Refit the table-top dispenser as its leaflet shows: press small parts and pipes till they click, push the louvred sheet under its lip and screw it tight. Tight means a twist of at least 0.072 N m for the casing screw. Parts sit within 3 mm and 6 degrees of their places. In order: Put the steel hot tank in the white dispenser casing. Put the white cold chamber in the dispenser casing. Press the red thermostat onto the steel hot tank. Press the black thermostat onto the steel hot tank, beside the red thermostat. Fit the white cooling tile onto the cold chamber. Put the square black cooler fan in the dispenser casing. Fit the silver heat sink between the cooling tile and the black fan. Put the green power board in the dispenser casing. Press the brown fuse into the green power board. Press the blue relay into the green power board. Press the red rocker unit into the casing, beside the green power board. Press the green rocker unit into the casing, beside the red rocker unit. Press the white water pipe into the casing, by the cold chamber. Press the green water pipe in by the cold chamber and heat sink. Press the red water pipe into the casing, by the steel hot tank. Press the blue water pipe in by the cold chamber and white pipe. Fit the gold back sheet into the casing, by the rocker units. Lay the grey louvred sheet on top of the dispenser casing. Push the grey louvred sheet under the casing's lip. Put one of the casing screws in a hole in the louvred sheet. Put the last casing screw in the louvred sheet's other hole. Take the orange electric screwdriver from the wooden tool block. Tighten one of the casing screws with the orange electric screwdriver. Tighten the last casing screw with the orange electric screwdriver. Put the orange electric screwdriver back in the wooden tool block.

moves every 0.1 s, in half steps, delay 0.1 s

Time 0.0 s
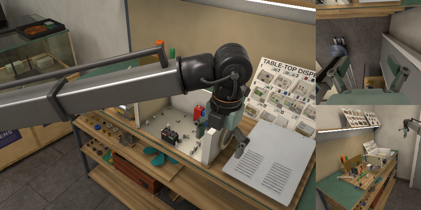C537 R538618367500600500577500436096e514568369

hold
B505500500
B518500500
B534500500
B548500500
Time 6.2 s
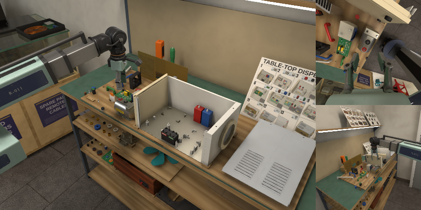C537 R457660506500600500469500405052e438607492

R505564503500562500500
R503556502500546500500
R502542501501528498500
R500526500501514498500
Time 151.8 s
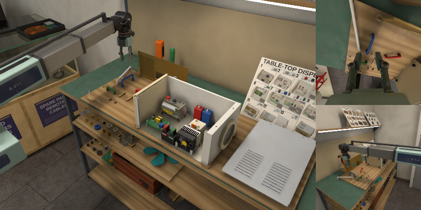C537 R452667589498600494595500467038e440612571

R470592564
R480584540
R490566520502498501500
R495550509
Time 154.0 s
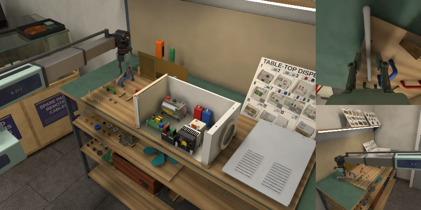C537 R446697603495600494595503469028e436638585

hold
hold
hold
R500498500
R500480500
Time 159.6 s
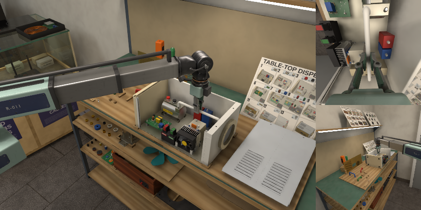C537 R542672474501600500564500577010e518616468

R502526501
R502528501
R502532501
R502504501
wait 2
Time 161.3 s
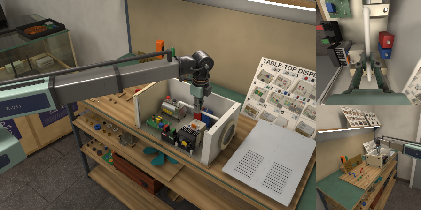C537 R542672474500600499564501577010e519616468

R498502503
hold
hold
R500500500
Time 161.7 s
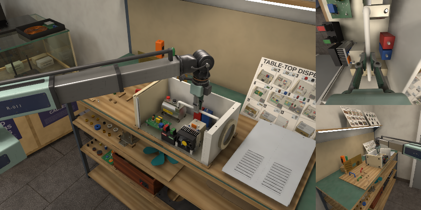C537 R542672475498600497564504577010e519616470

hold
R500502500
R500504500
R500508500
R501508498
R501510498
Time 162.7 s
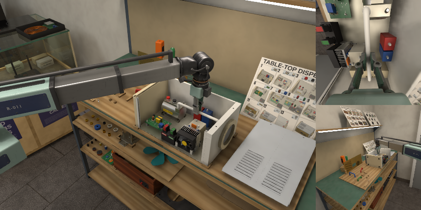C537 R542674475498600497564504577010e519618469

R502510501
R502512501
R502514501
R503516499
R503518499
R503520499
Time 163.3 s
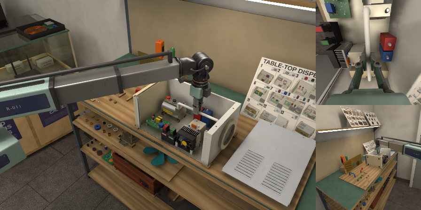C537 R542674475498600497564503577010e519618469

R502524501
R502526501
R502528501
R503504502
R504502500
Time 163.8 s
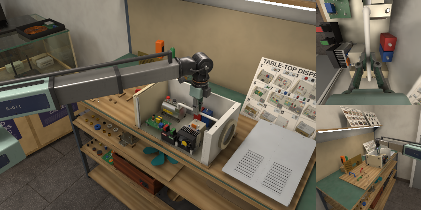C537 R542674475498600497564504577010e519619470

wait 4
R503500499
R503498499
hold
hold
R500500500
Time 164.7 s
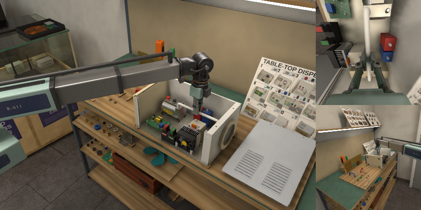C537 R542674475498600497564504577010e519618469

hold
hold
hold
R500500500500500500510
R500500500500500500508
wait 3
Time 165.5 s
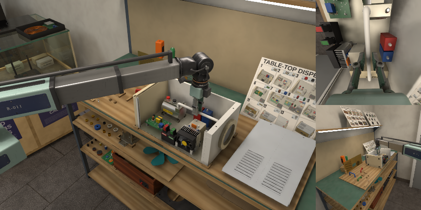C537 R542674475498600497564504577018e519618469

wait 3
R502480501
R502458501
R501428503
R495408504
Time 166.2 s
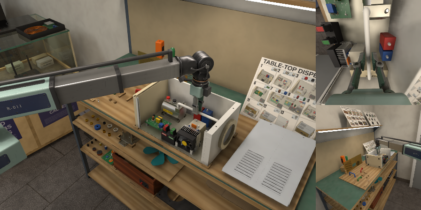C537 R542671475498600497564504577018e519614470

R483388513
R469376523
R442380544
R417394562
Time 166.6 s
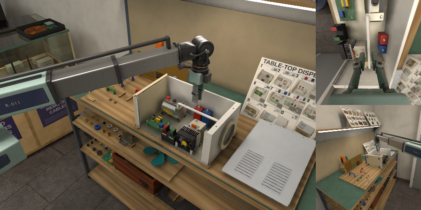C537 R539653477498600497564504577018e515597472

R393428580
R379462590
R372494595502498501500
R371514597502498501520
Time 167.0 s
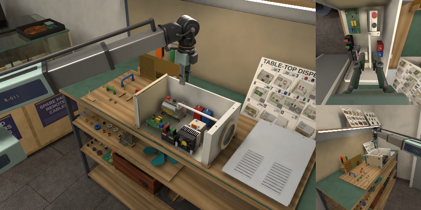C537 R522641490498600497564504577018e498589484

R371526597
R372532598503500499500
R373536596
R372536595
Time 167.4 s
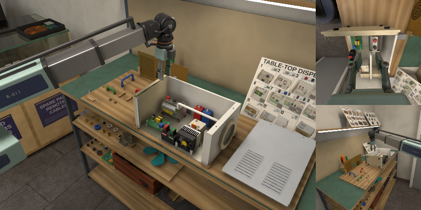C537 R502645506499600497563503578038e478594497

R372536595
R371534597
R372534598503500499500
R371534597
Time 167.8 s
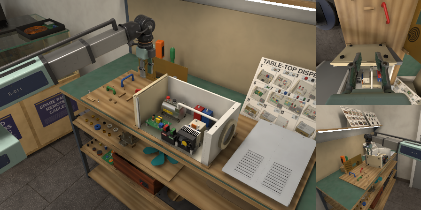C537 R483650519499600498563502577038e464598506

R372536595
R372538595
R373542596
R374548594
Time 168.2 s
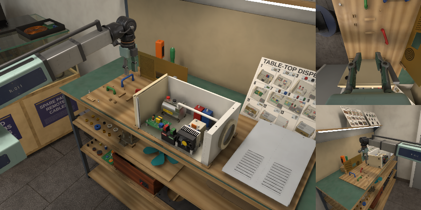C537 R460657537500600499563501577038e440604522

R379562590503500499500
R388574584
R405586571
R423594556
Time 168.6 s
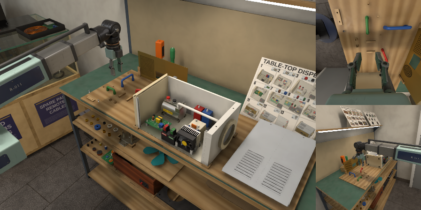C537 R443665550500600499563501577038e427611531

R448592539
R467584524
R483566513
R491546506
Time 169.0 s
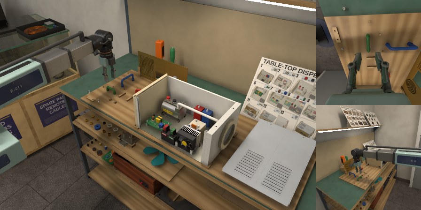C537 R432682558500600499563500577038e418626537

R496528502
hold
hold
hold
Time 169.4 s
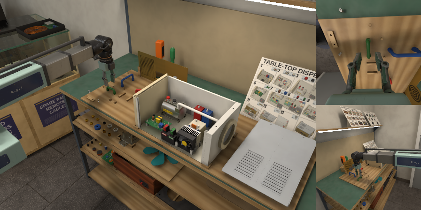C537 R431686558500600500563500577038e417628538

hold
R501520498
R501540498
R501554498
R501550498
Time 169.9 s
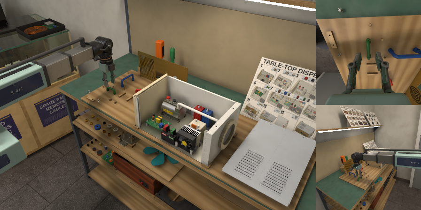C537 R431689558500600500563500577038e417631537

R500532500
R500516500
hold
hold
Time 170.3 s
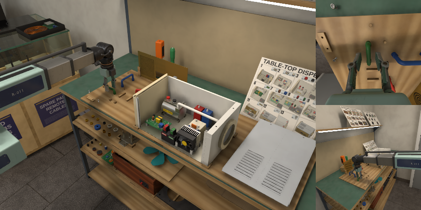C537 R431695558500600500563500577038e418636537

hold
R500500500500500500462
hold
hold
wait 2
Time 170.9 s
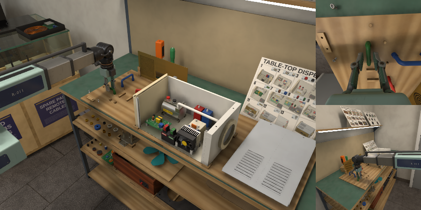C537 R431695558500600500563500577016e418636537

hold
R500490500
R500472500
R501444498
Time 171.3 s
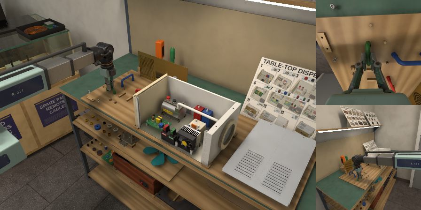C537 R431694558500600500563500577010e418635537

R501418498
R506394494
R512372488
R526358476
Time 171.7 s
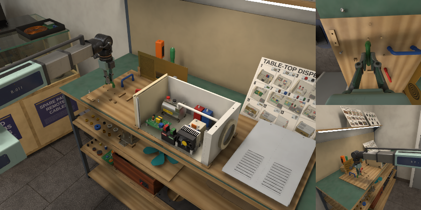C537 R432679557500600500563500577010e418622537

R542354462
R562364444
R581380425
R598404410
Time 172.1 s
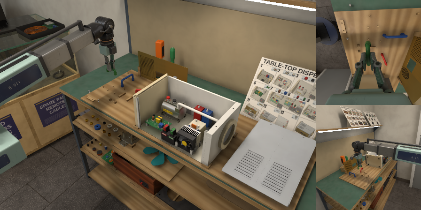C537 R439658551500600500563500577010e423607533

R609428398
R618450392
R622468389
R624478389
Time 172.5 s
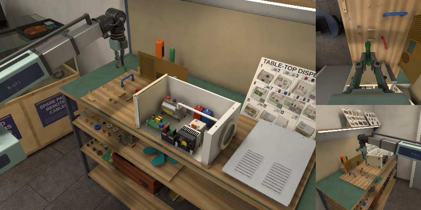C537 R459646533499600500563500577010e441594516

R626482387
R625482384
R625484384
R624484386
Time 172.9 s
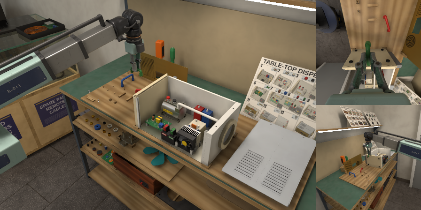C537 R479643514499600500563500577010e459591500

R624484386
R624484386
R624484386
R626484387
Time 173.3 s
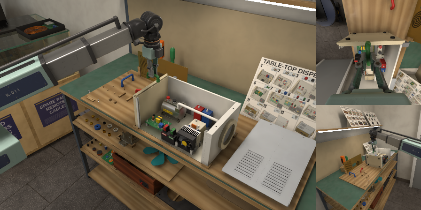C537 R499640496499600500563500577010e477589485

R626484387
R624486386
R624490386
R624500386
